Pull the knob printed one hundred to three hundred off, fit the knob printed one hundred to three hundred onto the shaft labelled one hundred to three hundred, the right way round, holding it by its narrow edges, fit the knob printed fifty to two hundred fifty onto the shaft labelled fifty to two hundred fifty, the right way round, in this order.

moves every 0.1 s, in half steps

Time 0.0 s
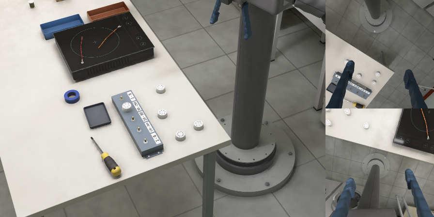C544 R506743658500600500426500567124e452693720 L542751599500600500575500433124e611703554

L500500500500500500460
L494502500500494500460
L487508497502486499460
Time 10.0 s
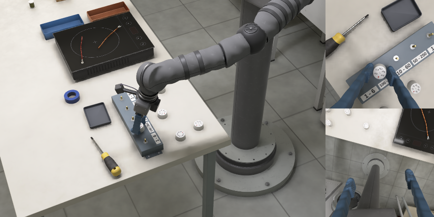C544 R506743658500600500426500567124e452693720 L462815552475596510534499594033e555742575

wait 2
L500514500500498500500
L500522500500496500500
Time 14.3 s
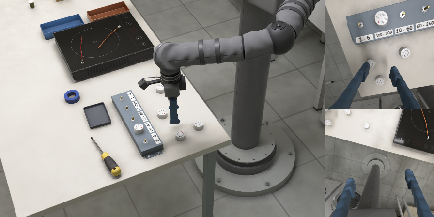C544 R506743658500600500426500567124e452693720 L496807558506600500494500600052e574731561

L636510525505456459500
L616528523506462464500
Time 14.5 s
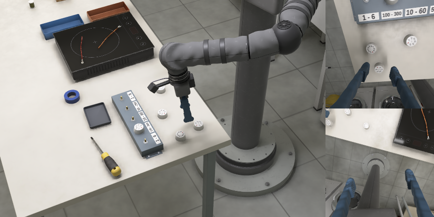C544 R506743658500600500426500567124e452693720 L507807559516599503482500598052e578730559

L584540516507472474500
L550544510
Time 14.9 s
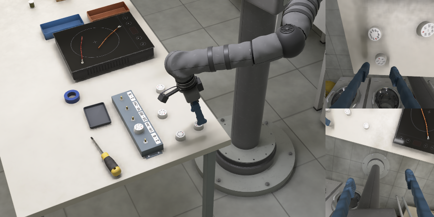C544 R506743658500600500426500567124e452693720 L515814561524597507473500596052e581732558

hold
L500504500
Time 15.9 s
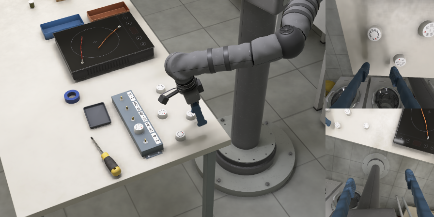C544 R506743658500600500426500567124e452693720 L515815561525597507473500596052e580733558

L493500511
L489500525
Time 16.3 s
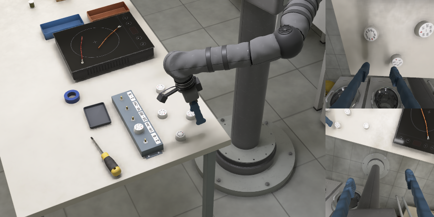C544 R506743658500600500426500567124e452693720 L514815564525597507473500596052e579734559

L469512565
L472526560
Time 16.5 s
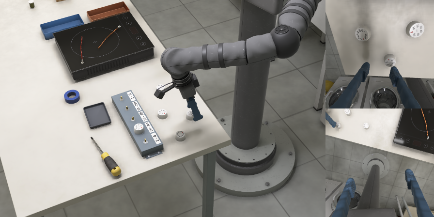C544 R506743658500600500426500567124e452693720 L511815569525597507473500596052e576734560

L482538541
L490544522
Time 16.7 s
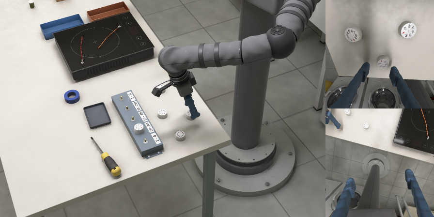C544 R506743658500600500426500567124e452693720 L509818573525597507473500596052e574736561

L495542507500500500500
L498538501
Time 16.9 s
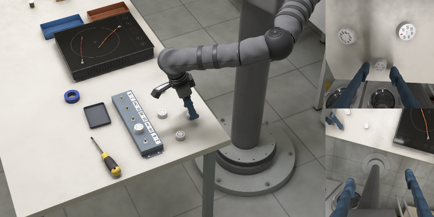C544 R506743658500600500426500567124e452693720 L509821574525597507473500596052e573738562

hold
L500514500
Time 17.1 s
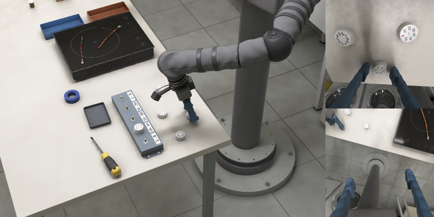C544 R506743658500600500426500567124e452693720 L509824574525597507473500596052e573740562

hold
hold
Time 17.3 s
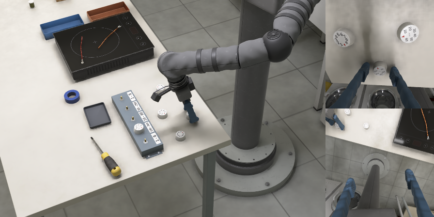C544 R506743658500600500426500567124e452693720 L509824574525597507473500596052e573740562

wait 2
L500500500500500500460
L500500500500500500460
L500500500500500500460
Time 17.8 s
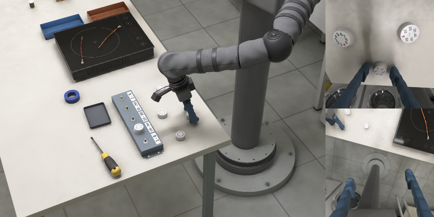C544 R506743658500600500426500567124e452693720 L509824574525597507473500596052e573740562

hold
hold
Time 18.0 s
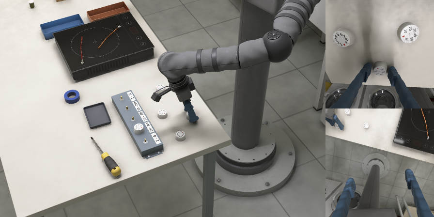C544 R506743658500600500426500567124e452693720 L509824574525597507473500596033e573740562

L500500500500500500460
L500500500500500500490
L500500500500500500490
L500492500500500500490
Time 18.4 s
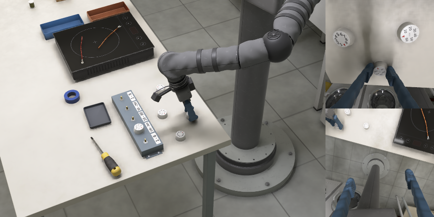C544 R506743658500600500426500567124e452693720 L509824574525597507473500596032e573740562

L500478500
L497454500
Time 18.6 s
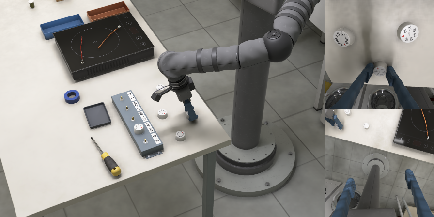C544 R506743658500600500426500567124e452693720 L509823574525597507473500596032e573739562

L497424500500504500500
L487412500500520500500
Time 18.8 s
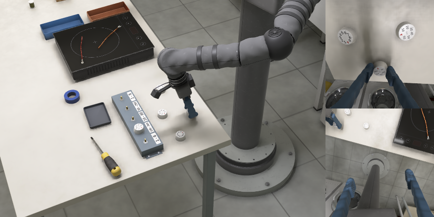C544 R506743658500600500426500567124e452693720 L508819574525597506474500596032e573737562

L470418502502546499500
L453442503502572499500
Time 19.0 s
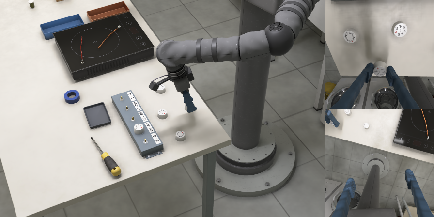C544 R506743658500600500426500567124e452693720 L507812574525597505482500598032e572732562

L439468502500588497500
L434486503499596498500e435472541
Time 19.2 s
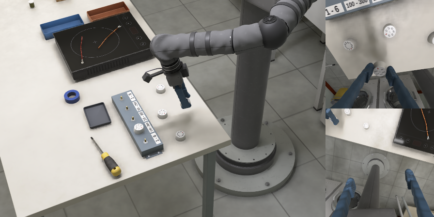C544 R506743658500600500426500567124e452693720 L503808575526597500504499600032e567728565

L433496501498600501500
L432500502498600501500
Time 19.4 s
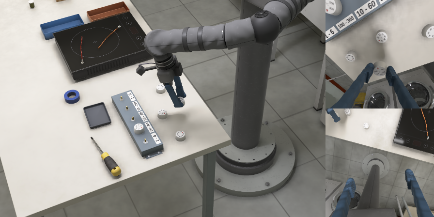C544 R506743658500600500426500567124e452693720 L498808575525596493530500596032e562726568

L430500501498602501500
L429500502498602501500
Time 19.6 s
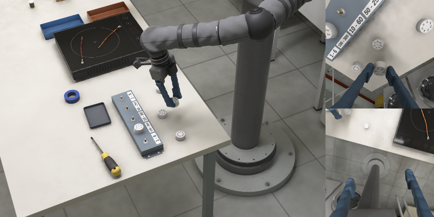C544 R506743658500600500426500567124e452693720 L492808575522596486554500584032e558725571

L429500502498602501500
L430500504500602500500
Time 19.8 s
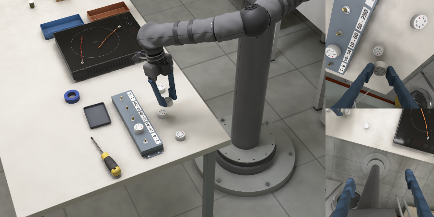C544 R506743658500600500426500567124e452693720 L487808575517596480575500566032e555723574

L430500504500602500500
L429500505501602502500
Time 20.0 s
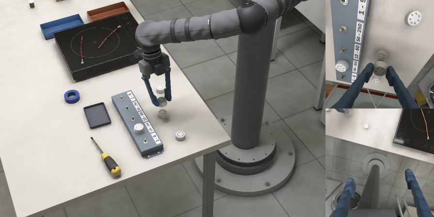C544 R506743658500600500426500567124e452693720 L481808575512596476590500543032e553723576

L429500505501600502500
L429500505501600502500
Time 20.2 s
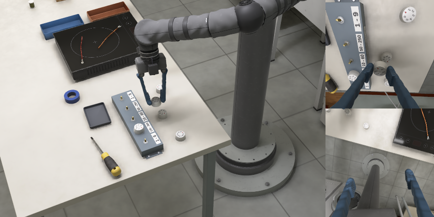C544 R506743658500600500426500567124e452693720 L476808576505597475598500518032e552722577

L429500505498600501500
L429500505498602501500e495514504
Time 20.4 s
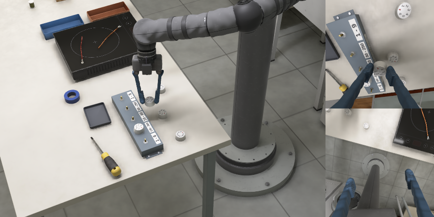C544 R506743658500600500426500567124e452693720 L470808576498597474600500491032e551722578

L430502507498602501500e497518503
L430502507501602502500
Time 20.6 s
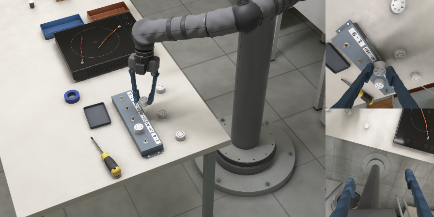C544 R506743658500600500426500567124e452693720 L465808577491597476593500464032e550724578

L430502507501602502500
L431502508501598502500
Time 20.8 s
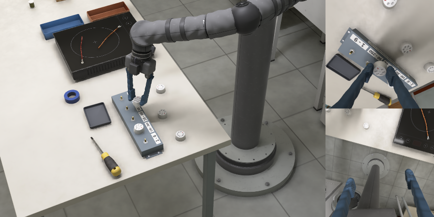C544 R506743658500600500426500567124e452693720 L460808577485597479580500440032e550725579

L435502507500592503500
L448508507498574501500
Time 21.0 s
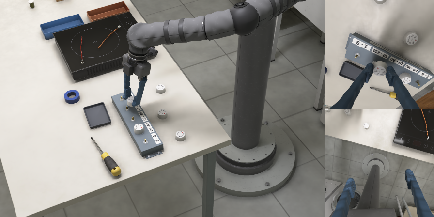C544 R506743658500600500426500567124e452693720 L454808578480597484563500422032e548727580

L467520504498550501500
L481524503
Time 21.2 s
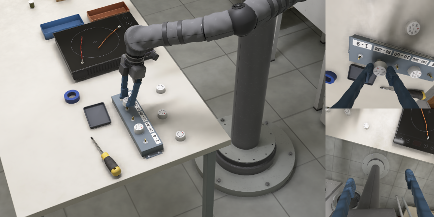C544 R506743658500600500426500567124e452693720 L451809578478597488548500412032e547728582

hold
hold
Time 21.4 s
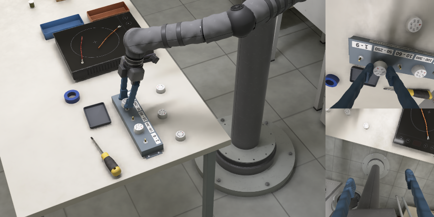C544 R506743658500600500426500567124e452693720 L450811578477597488544500410032e547730582

L500504500500502500500
hold
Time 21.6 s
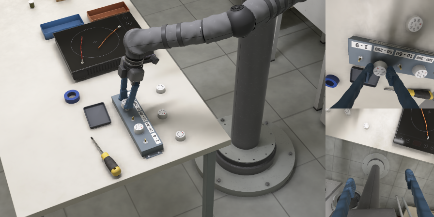C544 R506743658500600500426500567124e452693720 L450812578477597489544500410032e547730582

hold
hold
L502504499
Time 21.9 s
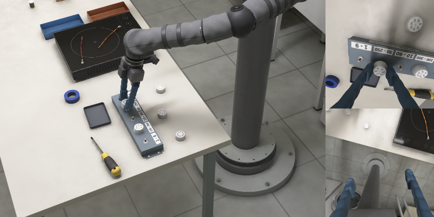C544 R506743658500600500426500567124e452693720 L450812578477597489543500410032e547730582

L502510499503500500500
L502514499
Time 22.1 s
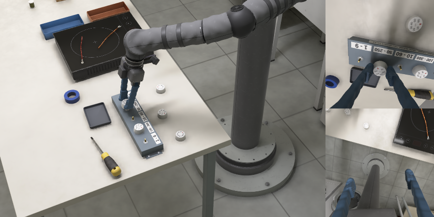C544 R506743658500600500426500567124e452693720 L450812578477597489543500410032e547730582

L500516500
L500514500500496500500
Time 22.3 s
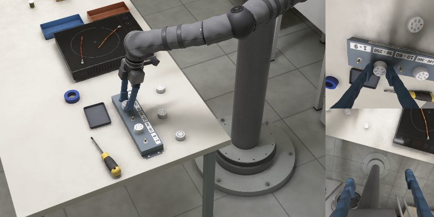C544 R506743658500600500426500567124e452693720 L450813578476597490543501410032e547731582

L500512500500492500500
L500512500499498498500
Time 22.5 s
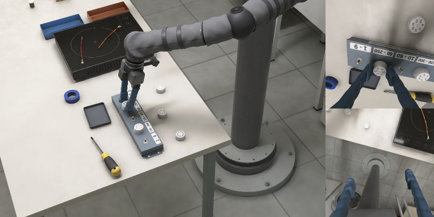C544 R506743658500600500426500567124e452693720 L450814578477597489545501411032e547732582

L500508500500508500500
L500508500
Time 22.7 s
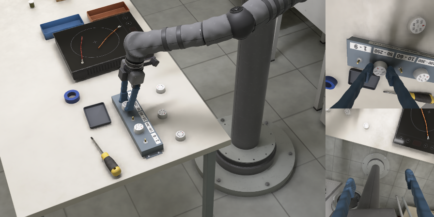C544 R506743658500600500426500567124e452693720 L450814578477597489545501410032e546732582

L500508500500508500500
hold
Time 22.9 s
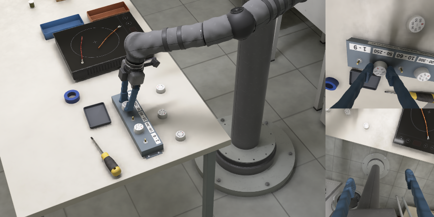C544 R506743658500600500426500567124e452693720 L450814578476597490542501409032e547732582

hold
hold
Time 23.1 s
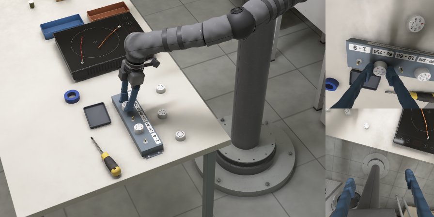C544 R506743658500600500426500567124e452693720 L450815578476597490542501409032e547732582

hold
L500512500500498500500
L500522500500496500500
